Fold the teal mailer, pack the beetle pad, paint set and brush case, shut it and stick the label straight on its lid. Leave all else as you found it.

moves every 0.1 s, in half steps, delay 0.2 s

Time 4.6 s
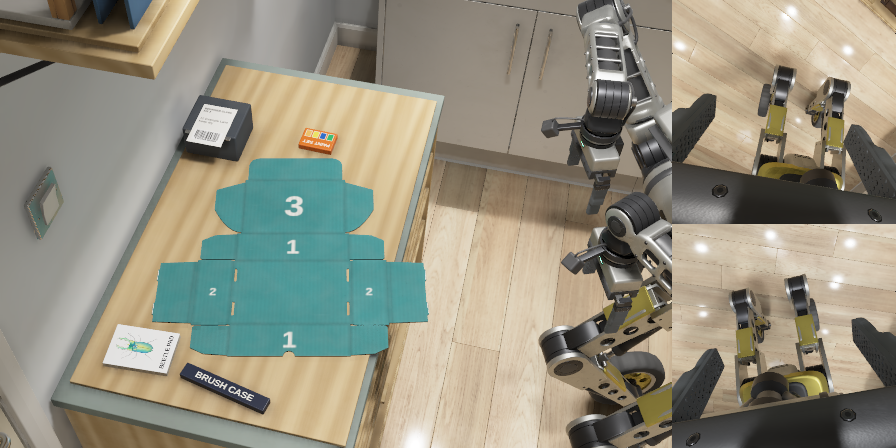C551 R613814528500600500488500599110e626772598 L610817467500600500487500599110e652777410

hold
R500496500 L500496500
R500488500e500488500 L500488500e500488500
R500478500e500476500 L500478500e500476500
R500466500e500464500 L500466500e500464500
R500458500e500460500 L500458500e500458500
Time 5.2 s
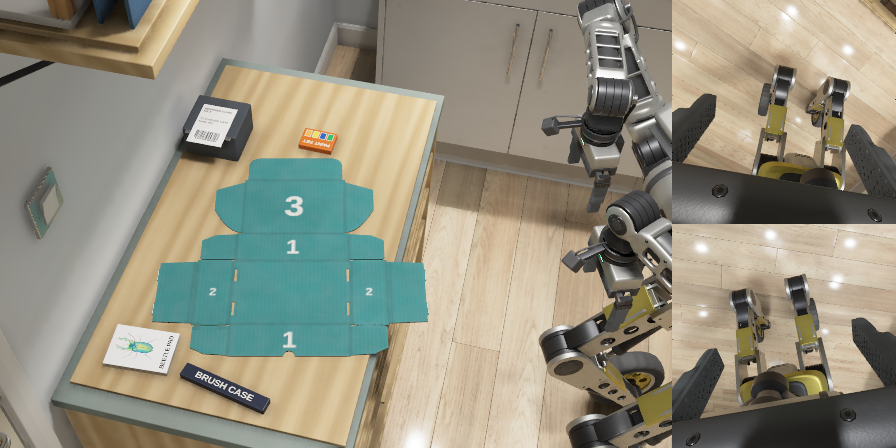C551 R613811528500600500488500599110e626770598 L610814467500600500487500599110e652775410

R500448500e501456498 L500448500e500456503
R500450500e501458498 L500448500e500458503
R500458500e500460500 L500458500e500460500
R500462500e500460500 L500462500e498460499
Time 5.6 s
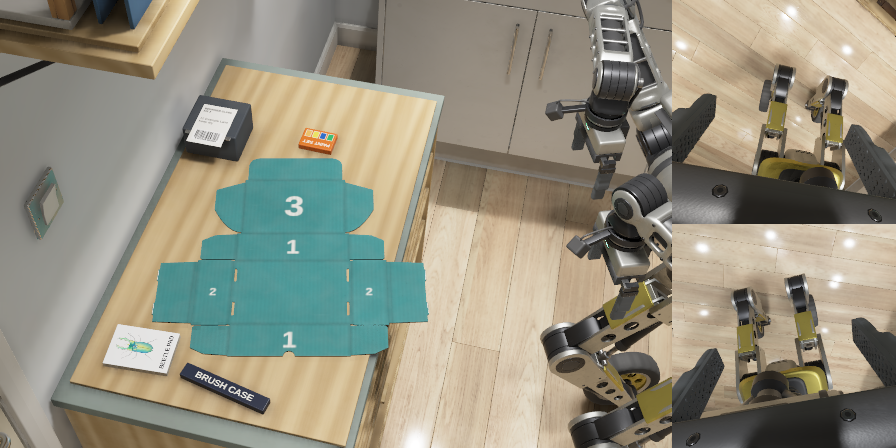C551 R613801528500600500488500599110e626761597 L610803467500600500487500599110e652766411

R500460500e500458500 L500462500e500460500
R500458500e500458500 L500458500e500458500
R500456500e500458500 L500456500e500458500
R500460500e500458500 L500460500e500458500
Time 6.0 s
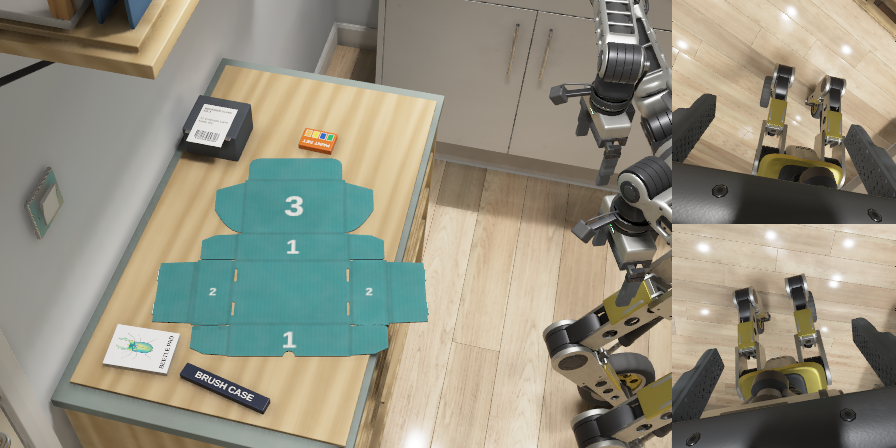C551 R613791528500600500488500599110e626752597 L610794467500600500487500599110e652757411

R500460500e500458500 L500462500e500458500
R500460500e500458500 L500460500e500458500
R500460500e500460500 L500458500e500458500
R500458500e500460500 L500458500e500460500
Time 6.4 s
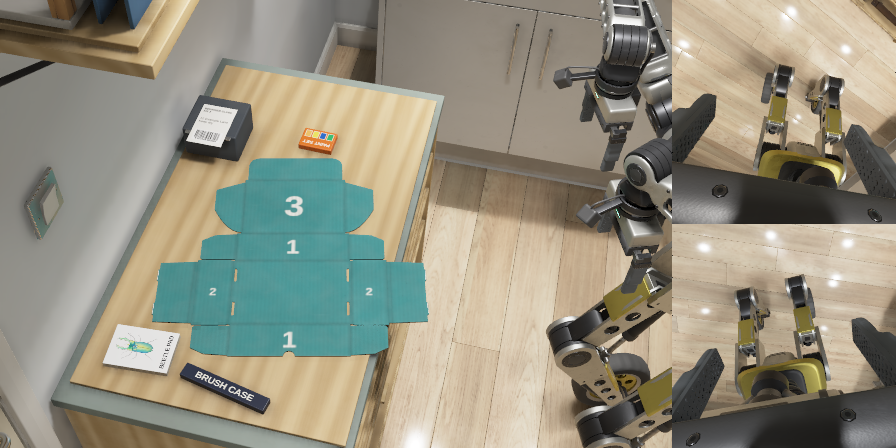C551 R613783528500600500488500599110e626743597 L610786467500600500487500599110e652748411

R500460500e500460500 L500460500e500460500
R500460500e500460500 L500460500e500460500
R500460500e500460500 L500460500e500460500
R500460500e500460500 L500462500e500460500
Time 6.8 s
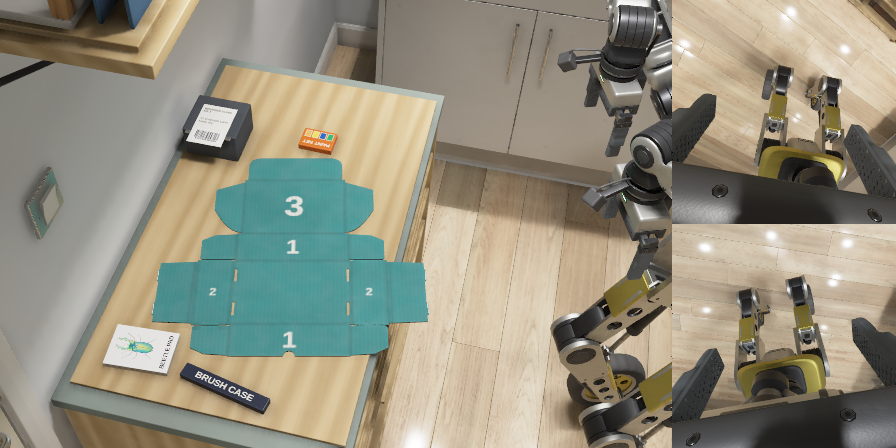C551 R613775528500600500488500599110e626734597 L610777467500600500487500599110e652739411

R500468500e499460502 L500468500e500462497
R500478500e497466503 L500476500e498466496
R500488500e499480502 L500488500e500482497
hold
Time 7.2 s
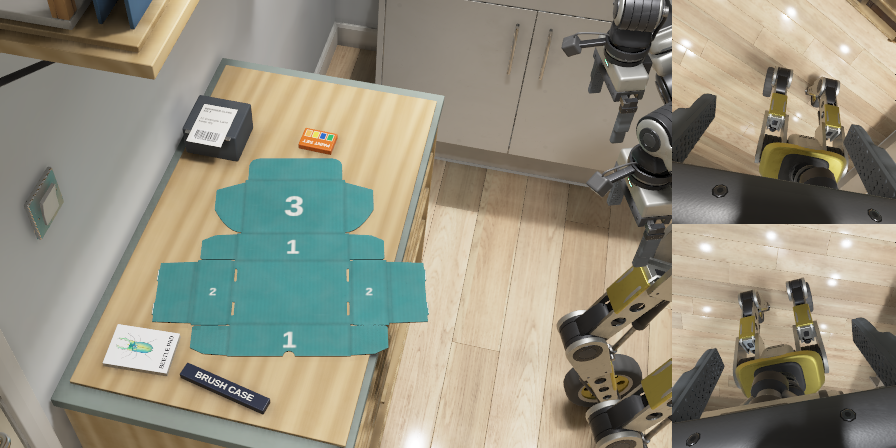C551 R613767528500600500488500599110e626726598 L610770467500600500487500599110e652731410

hold
hold
hold
hold
B503500507
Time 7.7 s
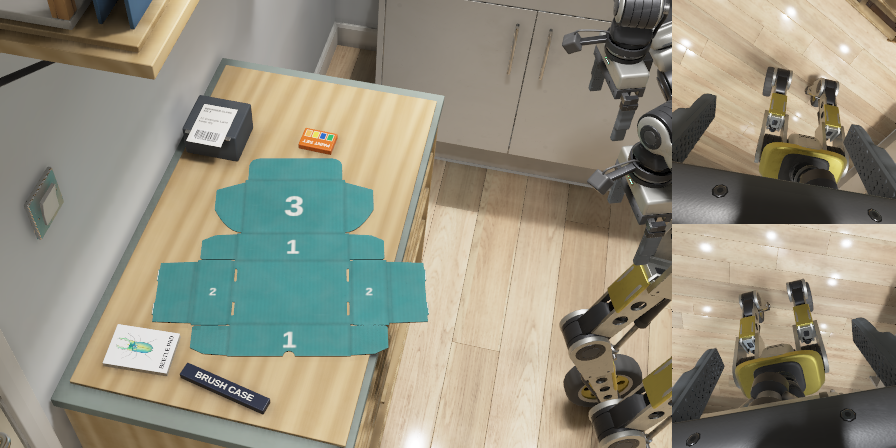C551 R613767528500600500488500599110e626725598 L610770467500600500487500599110e652731410

B508500522
B515501540
L498500496 B520501554
R498500496 B523501561
B523501561
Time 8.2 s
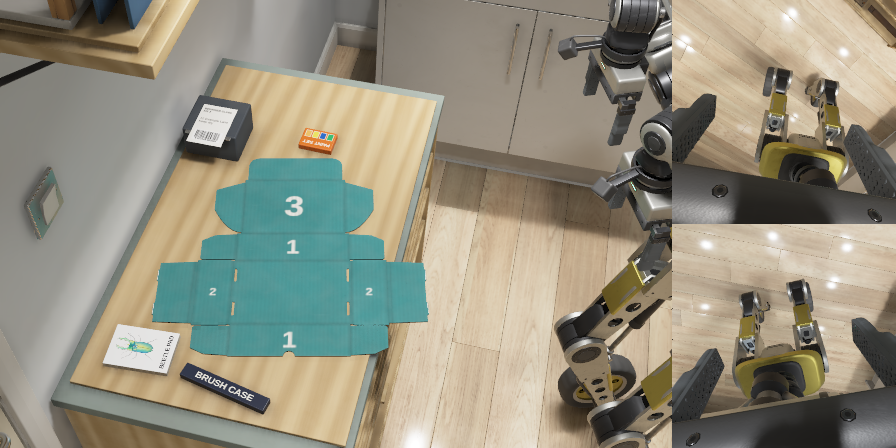C551 R606767520500600500477500597110e612725590 L610770459500600500477500597110e658731407

R500500500 B521501554
B515501540
B508500521
B506500506
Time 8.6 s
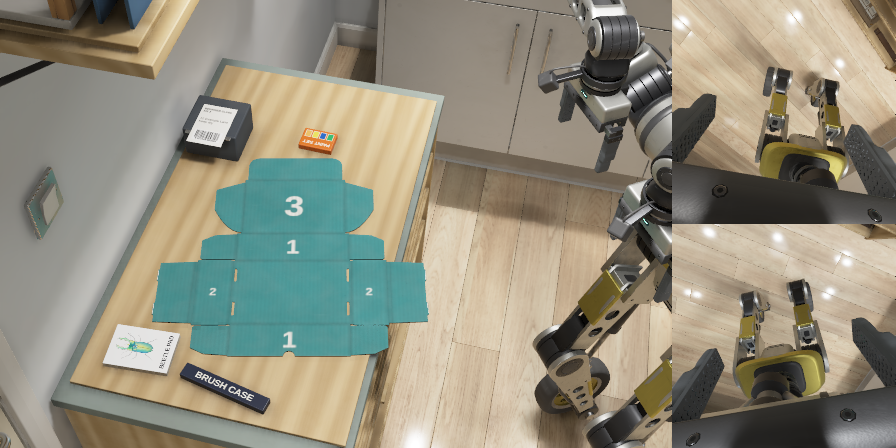C551 R598767507500600500463500593110e592725576 L611770447500600500463500593110e667731403

L500500506 B514500499
R499500502 B528500498
L493502496 B542500500
B552500501
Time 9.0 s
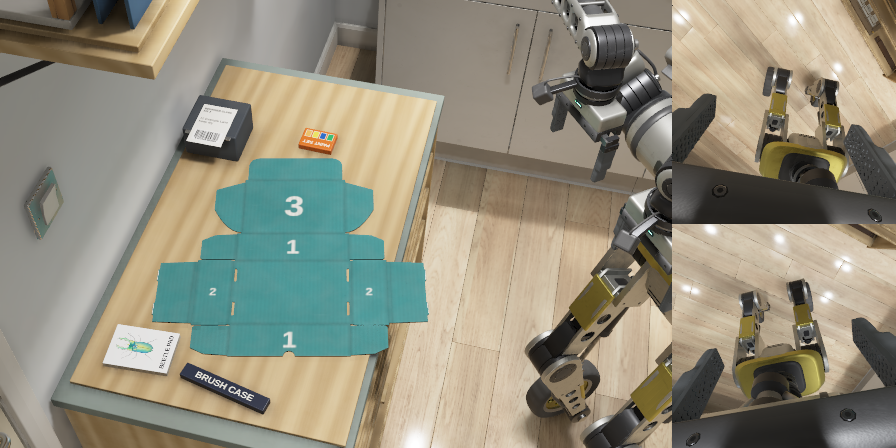C551 R595767504500600500461500592110e586725574 L609769445499600500461500592110e662731400

B559500500
B562500500
B560500500
B555500501
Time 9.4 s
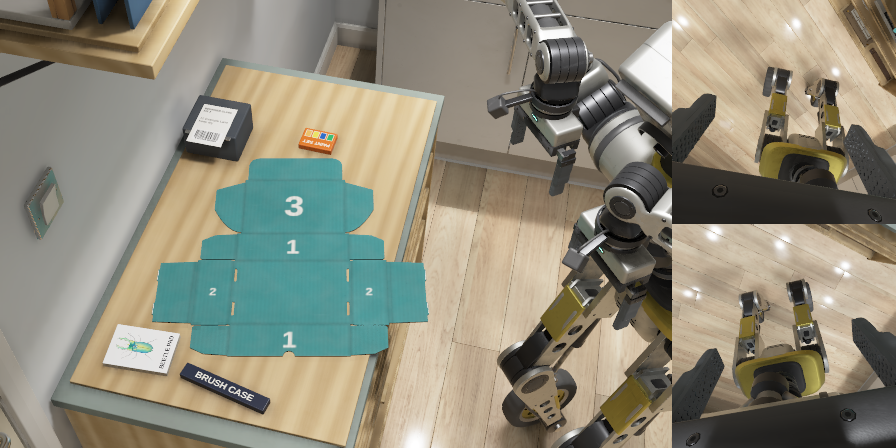C551 R573767495500600500461500592110e563725564 L587769435500600500461500592110e639731391

B546500500
B534500500
B520500500
B508500499
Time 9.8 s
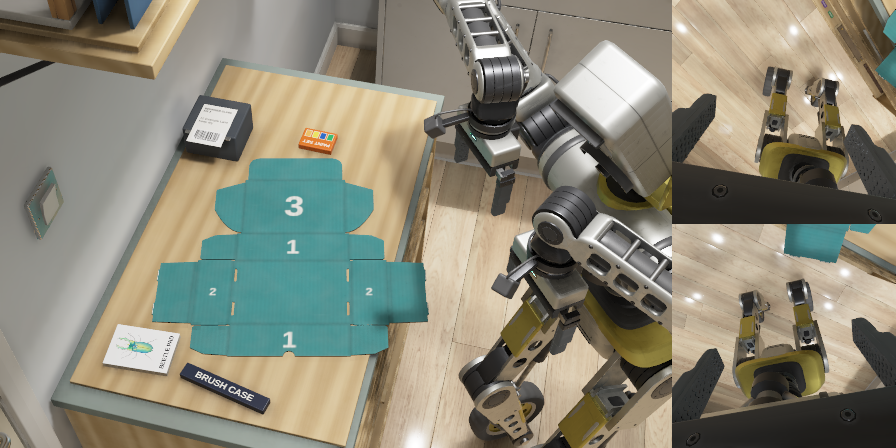C551 R550767485501600500461500592110e544725556 L564770426500600500461500592110e621731383

B502500492
B501500480
B504500467
B507500455
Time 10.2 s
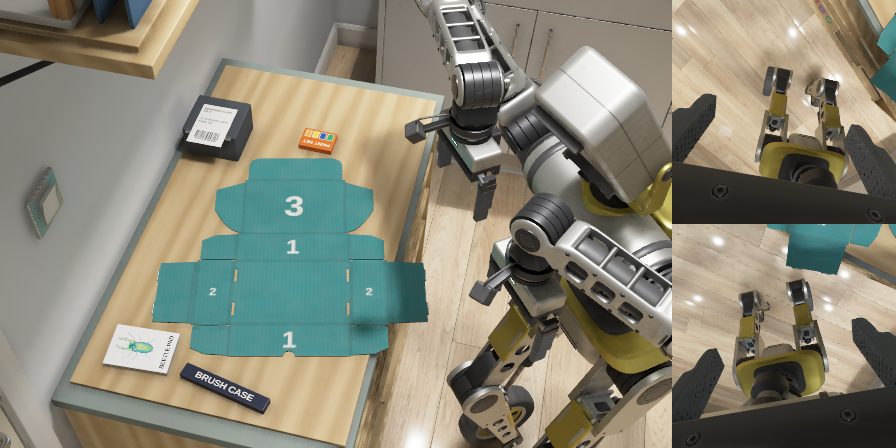C551 R549767486500600500463500593110e544725557 L562769426500600500462500593110e616731382

B510500445
R499500502 L499500502 B511499436
B511499429
B512499425
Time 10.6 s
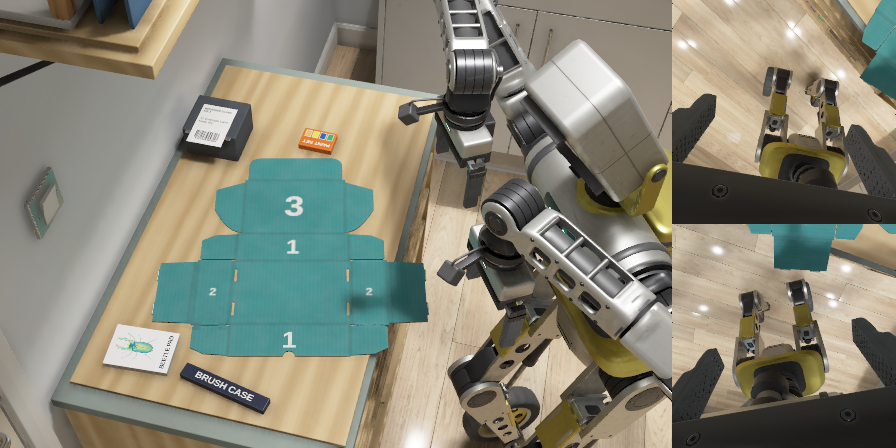C551 R545767496500600500479500598110e552725567 L548770435500600500478500598110e595731383

B512499423
B512499424
B511499426
L500500500 B511500431
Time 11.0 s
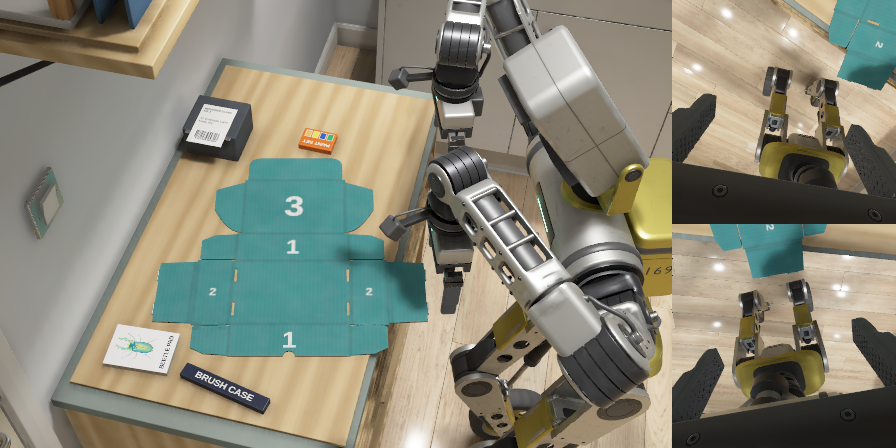C551 R544767509500600500499500600110e566726579 L534770449500600500498500600110e567730390

B510500437
B508500446
B507499456
B505499467
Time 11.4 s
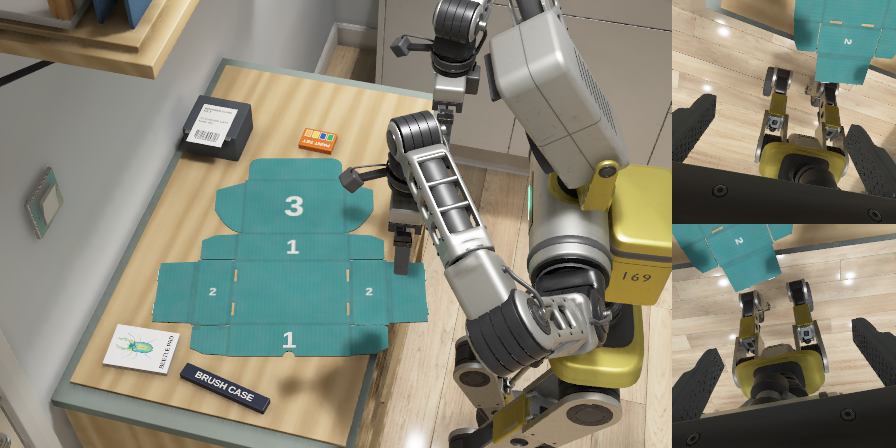C551 R545767524500600500520500598110e580726586 L522770467500600500520500598110e544731400

B503500480
hold
R500500497 L501500496
hold
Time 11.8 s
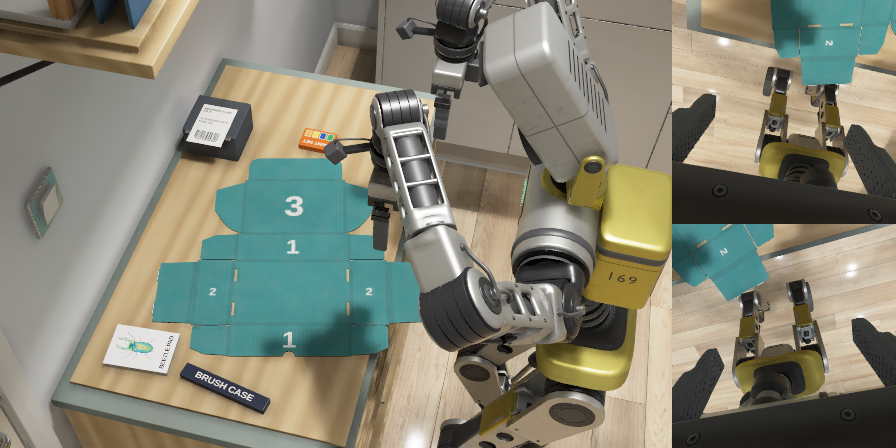C551 R546767529500600500527500596110e585726588 L520770473500600500527500596110e537731405

hold
hold
hold
R501500496497502497500
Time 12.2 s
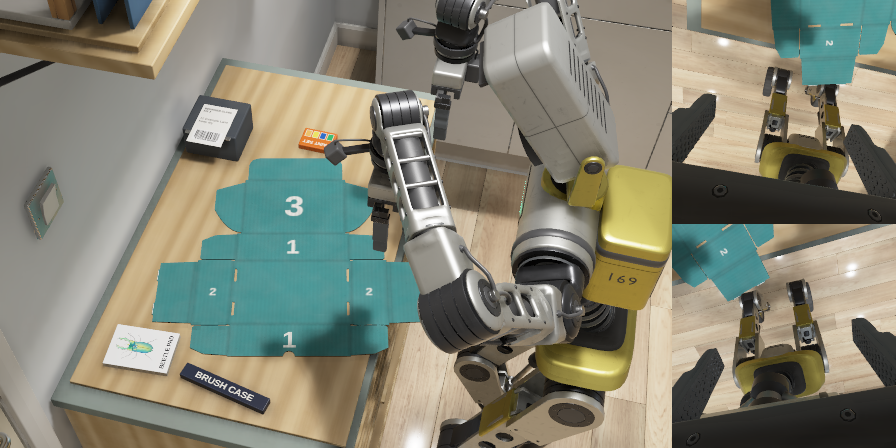C551 R546767528500600500527500596110e585725587 L520770472500600500527500596110e537731404

R502502491492508493500
R503504487488512490500
R506506481483516486500
R507504477479522482500e484518513
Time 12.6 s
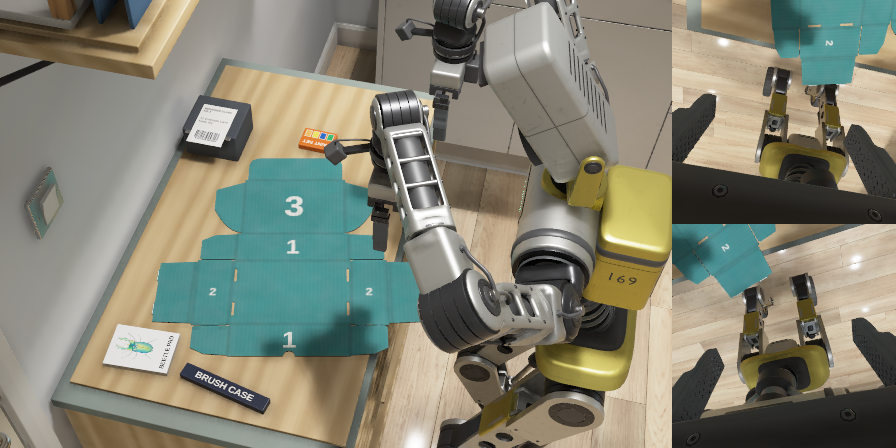C551 R547768526505600493533505594110e584726588 L520770472500600500527500596110e537731404

R508502472476528476500e478522516
R508498467474534469500e477524517
R507494464472538462500e476526516
R504488461469542457500e476532519
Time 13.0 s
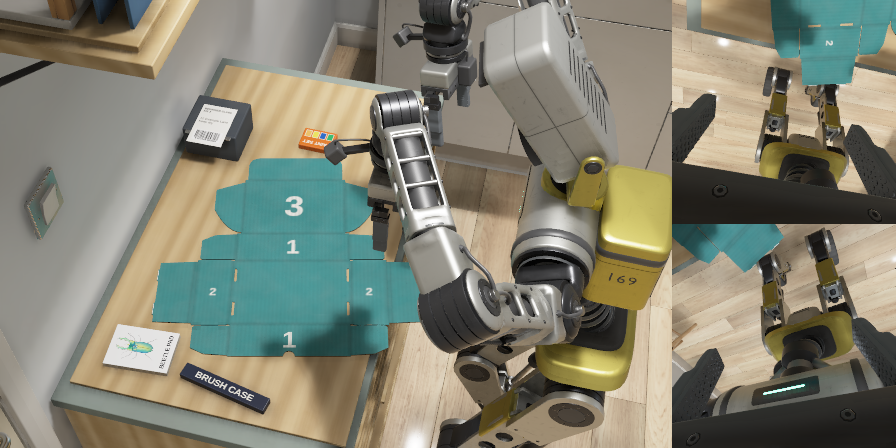C551 R548768520518595475551513585110e580730591 L520770473500600500527500596110e537731404

R500480460467546450500e475536520
R491470458467550443500e472538520
R481464455470554437500e472540518
R467462453471558430500e473540516
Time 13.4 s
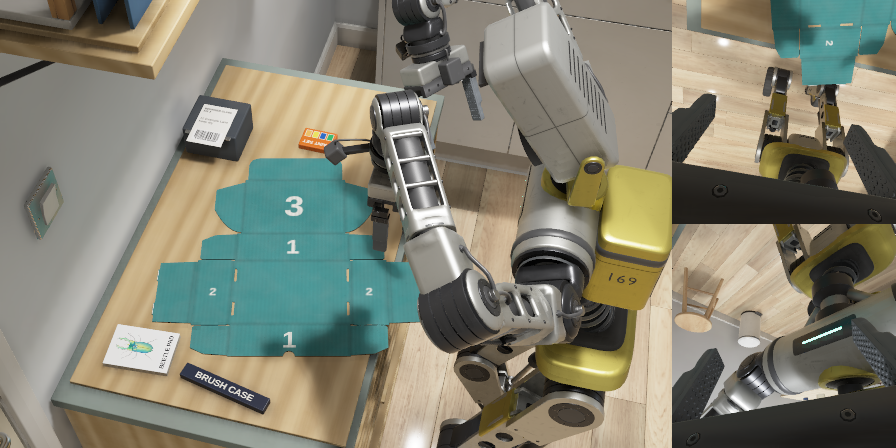C551 R548764512535575445580506559110e575738595 L520770473500600500527500596110e537731404

R451460450472562425500e474540512
R430460447475564425500e474536509
R412464445477566422500e473532503
R398472449479566421500e474528499
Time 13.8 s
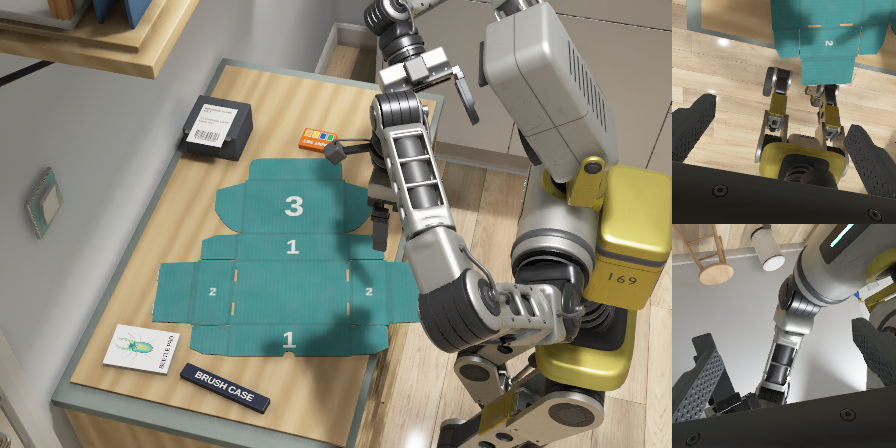C551 R537755501534540415592467521110e569746598 L520770473500600500527500596110e537731404

R391484458478566418500e474530499
R381492469477566414500e477528499
R373502482473564408500e476530498
R368516497472562404500e476530495
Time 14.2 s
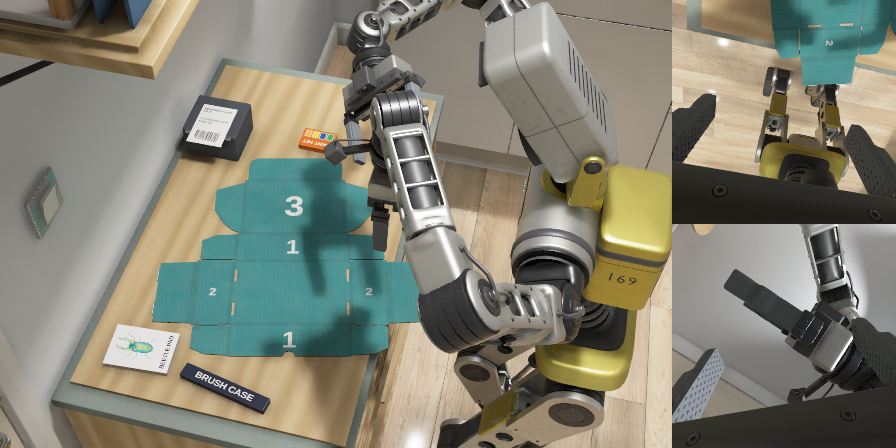C551 R513751493503511401559419493110e563752597 L520770473500600500527500596110e537731404

R366532508467562403500e477532496
R367550522466564402500e477534496
R374568536463562402500
R383584547459564404500
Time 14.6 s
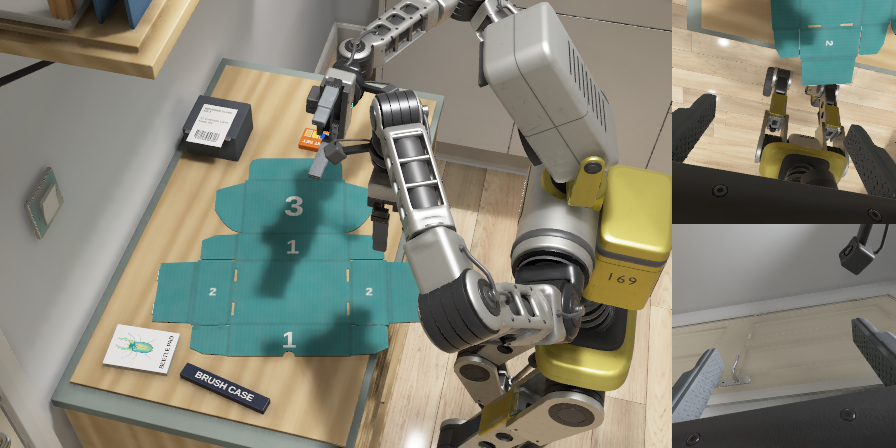C551 R481759496456500410480403510110e558759596 L520770473500600500527500596110e537731404

R396600556458566408500
R411608560460566415500e479536490
R424606561465566425500
R436592556473564434500
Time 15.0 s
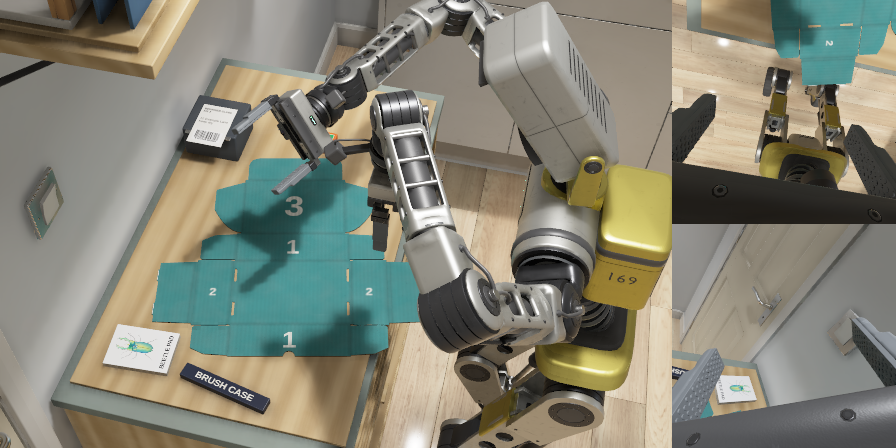C551 R460781509423516439443441557110e553766595 L520770473500600500526500596110e537731404

R448582551482560442500e472512468
R462574541490554447500e469516463
R478574526493544444500e466522457
R494576510491534440500e469526457
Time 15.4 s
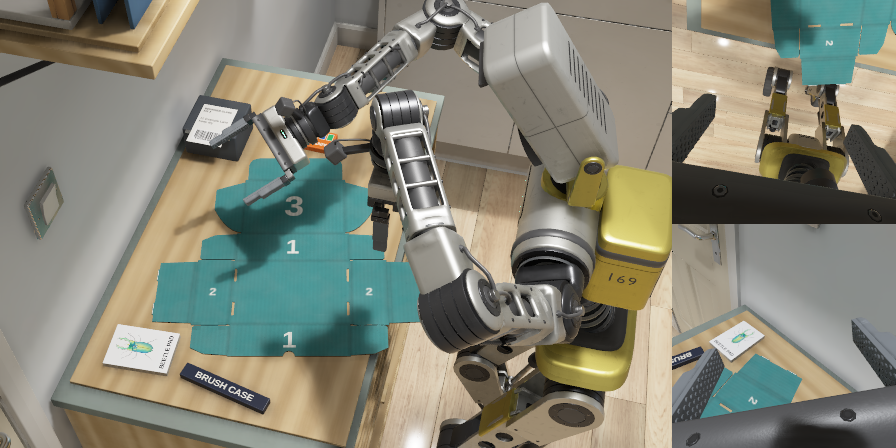C551 R451798519416545470455474586110e547770589 L520770473500600500527500596110e537731404

R511582496487528439500e470530455
R526584485481522436500e474538459
R538584475474518435500e477546462
R543584469466518436500e482554472
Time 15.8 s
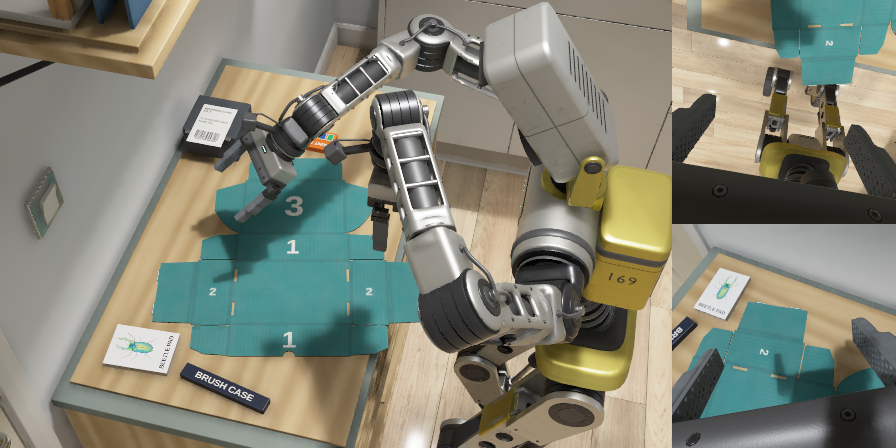C551 R453813518436573477466500594110e541777580 L520770472500600500527500596110e537731404

R542580467462518440500e488562474
R534572473461520448500
R527564481464520456500
R520552486469520465500
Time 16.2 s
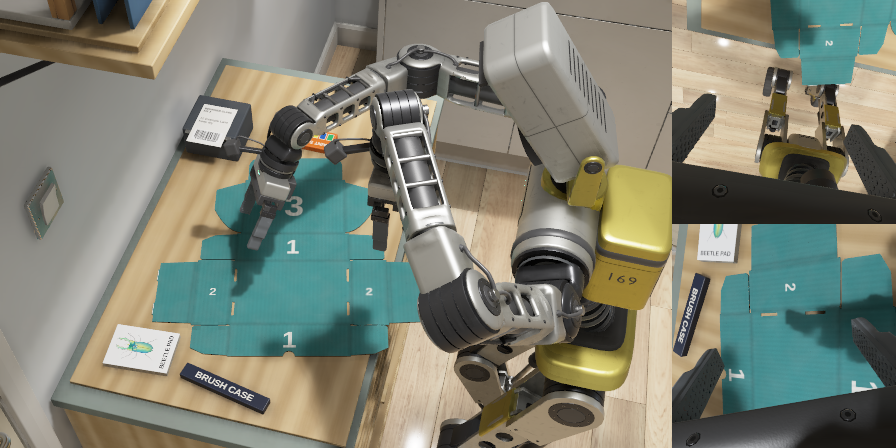C551 R462832511470586458491541591110e538789574 L520770472500600500527500596110e537731404

R518544489474518472500
R513538491478516476500
R511530494481512479500
R510522495486510483500
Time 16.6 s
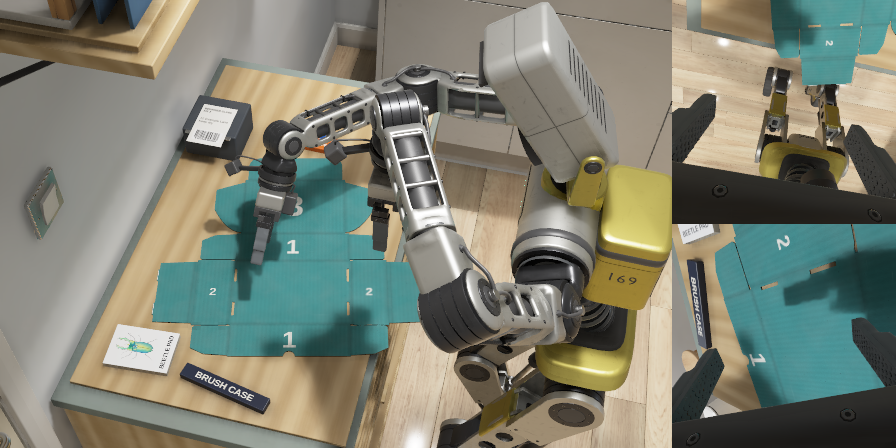C551 R465840508480582446510556582110e539798573 L520770473500600500527500596110e537731404

R505516497491506489500
R503510500495504493500
hold
hold
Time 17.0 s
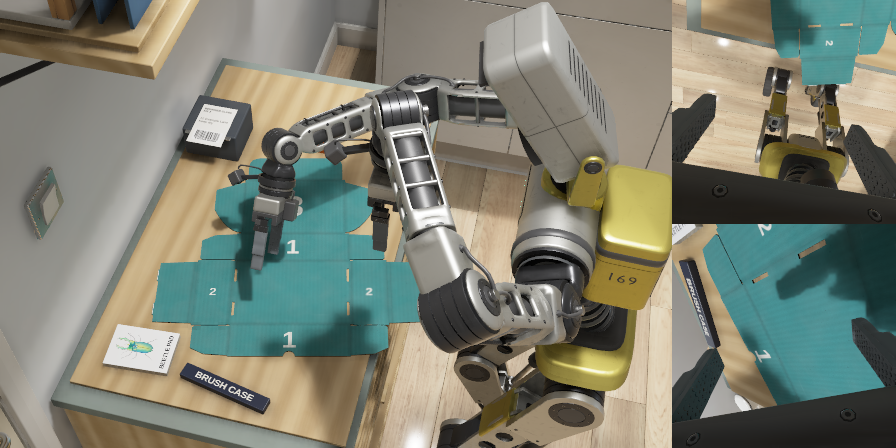C551 R466844508485579440520562576110e539801572 L520770473500600500527500596110e537731404

hold
R500500500 L500502503501500498500
L502504507504496495500
L504510514507492492500
L507514522513488488500
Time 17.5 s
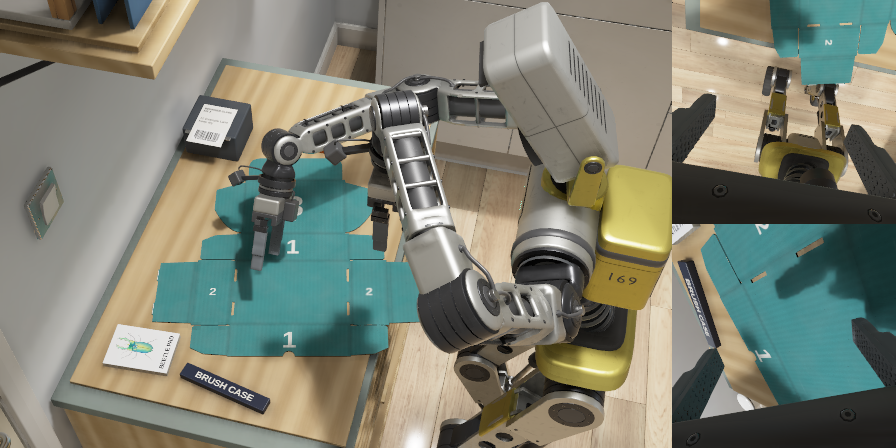C551 R466844508485579440520561576110e539801572 L520770473501600502525498597110e537731404

L511518533517484483500
L514520541521480476500e474524499
L516522548523474470500e469530497
L518520555526468464500e467534495
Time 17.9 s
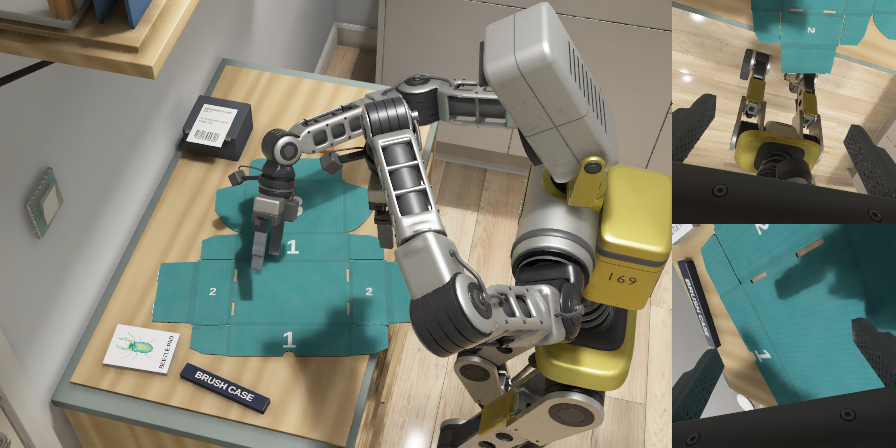C551 R466844508484579441520561576110e539802572 L523774480513598513513485598110e533734404

L521516561527462457500e467536495
L520510565526456448500e468542494
L516502567525450440500e467548492
L509494569523446430500e467554492
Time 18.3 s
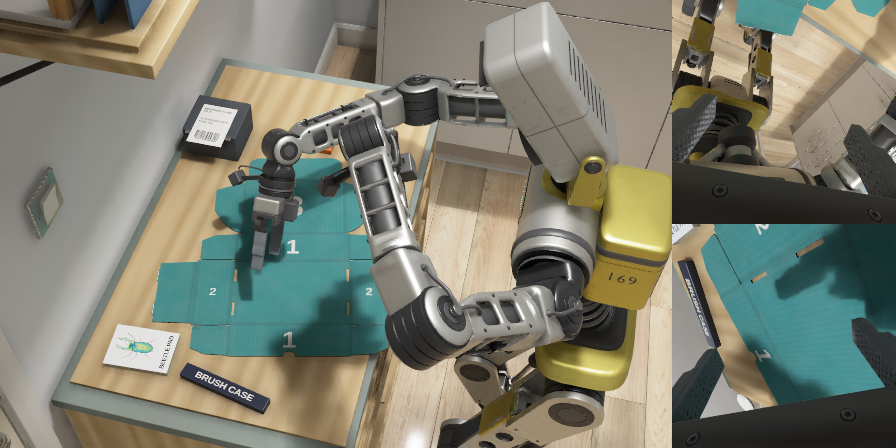C551 R466844508484579441520561576110e539801573 L527777493536585537478469592110e526742403

L499488568520440422500e468558491
L485484566515436412500e471564488
L468482562511434404500e475566486
L447484555507432395500e479568487
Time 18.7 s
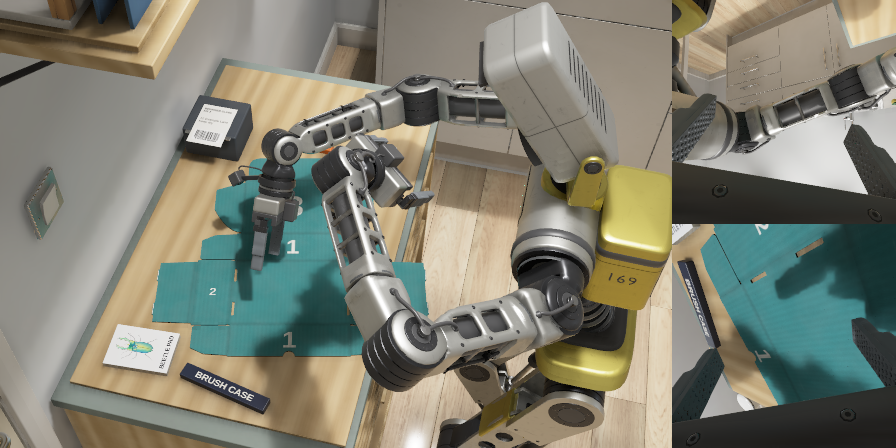C551 R466844508484579441520561576110e539801573 L527775507553552567428486568110e520754402

L427492545503432386500e486574480
L405508534501430377500e490576481
L387526521499430370500e497574479
L373546509497430365500e500566484
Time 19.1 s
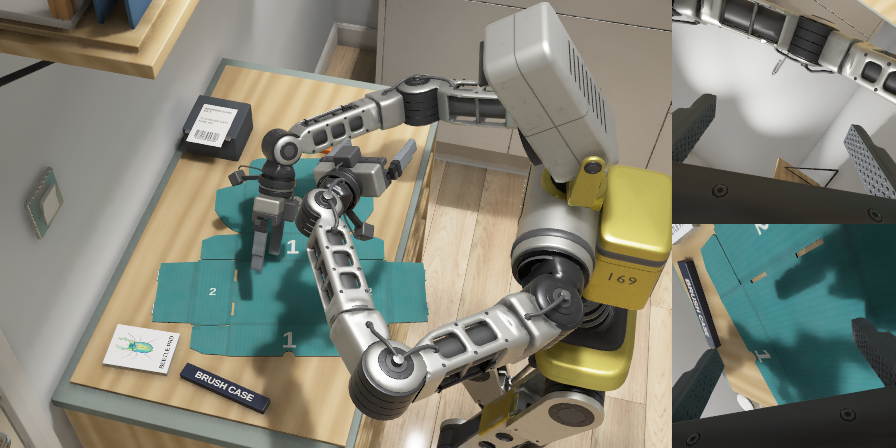C551 R466844508485579441520561576110e539801573 L513774518537511592421556525110e516769399

L371564497499432364500e503558487
L374576486500434368500e504548490
L383586476501434374500
L397592469501434379500
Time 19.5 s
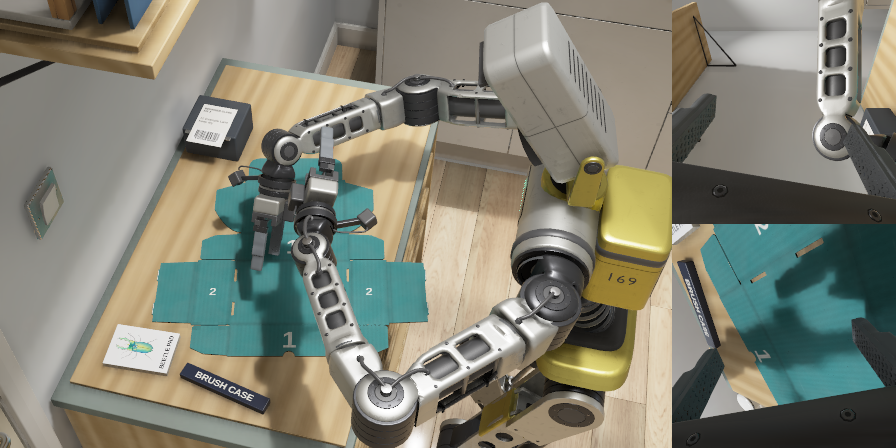C551 R466844508485579441520561576110e539802573 L486786518490500599501600500110e516781396

L416596462503436384500e499520502
L436598458504436392500e495512509
L453596454503436399500e494510510
L474598451502436403500e494512510
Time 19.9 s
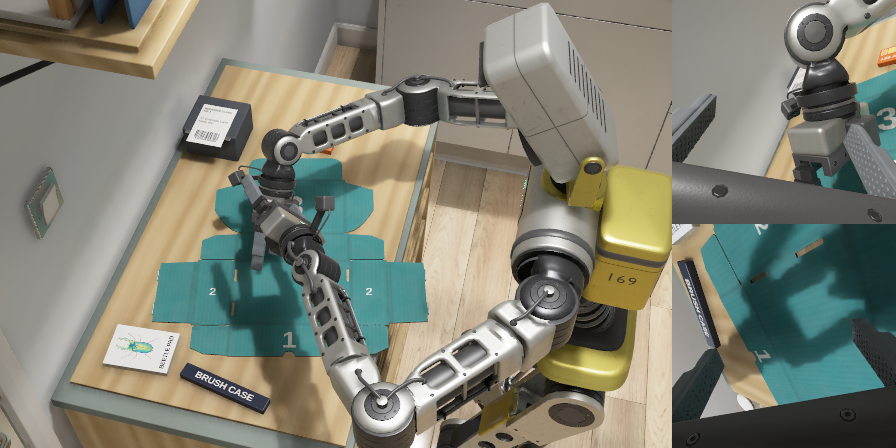C551 R466844508485579441520561576110e539802573 L467807511455526585574565520110e516786396

L492594448499436409500e492508512
L512590447497436415500e492506512
L527582447493440423500
L539574449491442428500
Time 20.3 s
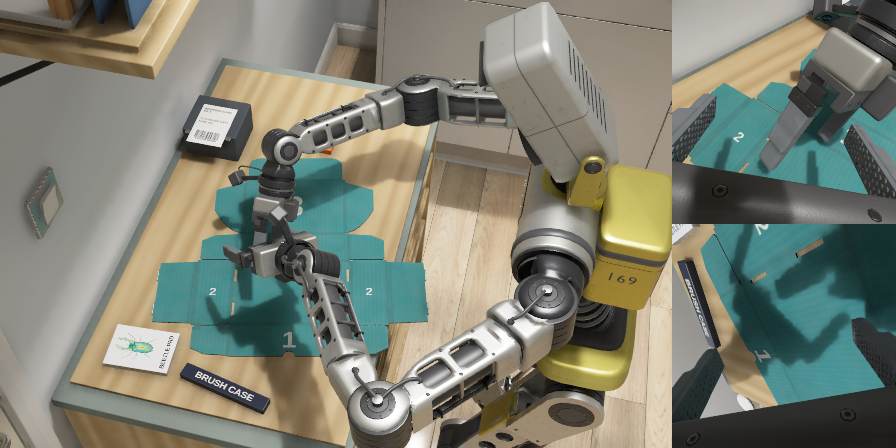C551 R466844508485579441520561576110e539802572 L465827500450562561581509558110e515789398

L547566448487444436500
L553556451484450442500
L556544453484454449500
L555534455483458456500
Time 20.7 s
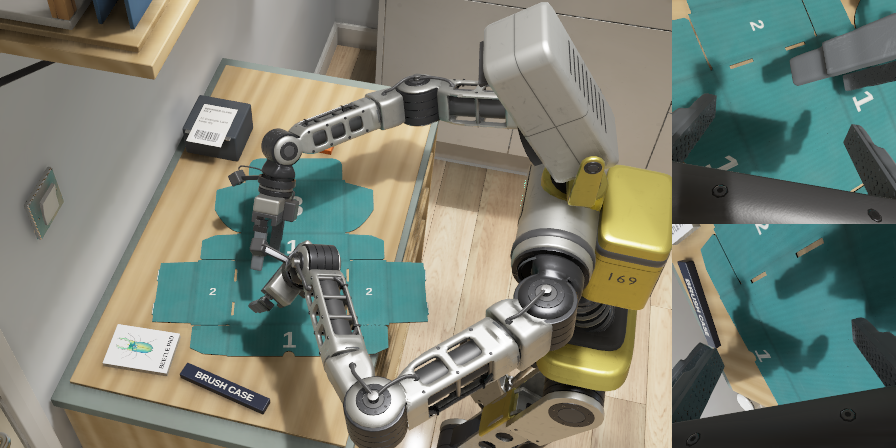C551 R466844508485579441520561576110e539801572 L474842489467587536548483586110e513789400

L554526459482464460500
L550518464482468466500
L543512469484472473500e498508506
L535506475484478478500
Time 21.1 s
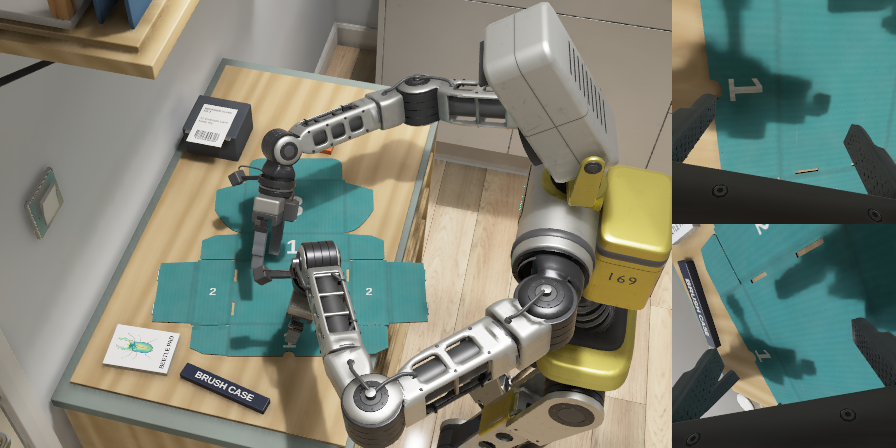C551 R466844508485579441520561576110e539801572 L485847480487598516517486598110e513790402

L530504481489484482500
R500500500 L520502486491488487500
L513502491494494492500
L507500495497498497500
